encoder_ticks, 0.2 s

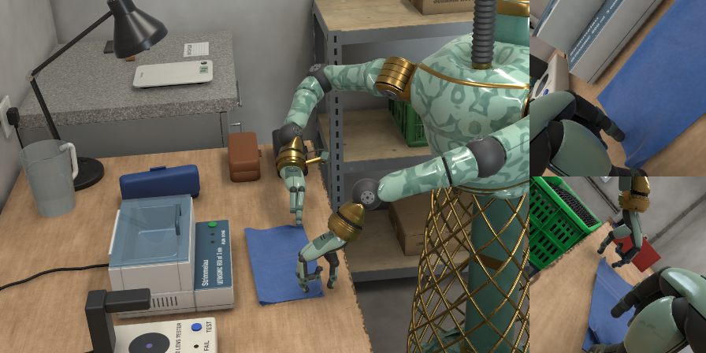R joints 137 104 21 118 -67 -21 -49, 368 -242 25, 31 26 -91, 70 58 41, 20, tips 13 16 104, 13 63 105, 5 36 62. L joints 90 -8 67 44 89 40 -161, 525 -69 20, 5 7 -100, -78 62 0, 21, tips 13 -16 105, 13 -62 106, 5 -37 62. Torso joints 570. Camera 1432 664 867, -65 -60 -47, -66 75 -6
3607,3231,2291,3392,1282,1811,1486,20,13,16,104,13,63,105,5,36,62,3071,1957,2813,2548,3066,2498,221,21,13,-16,105,13,-62,106,5,-37,62,570

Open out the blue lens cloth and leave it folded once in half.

3600,3235,2301,3395,1278,1806,1490,21,13,16,104,13,63,105,5,37,62,3072,1956,2814,2546,3068,2500,218,21,13,-16,105,13,-62,106,5,-37,62,570
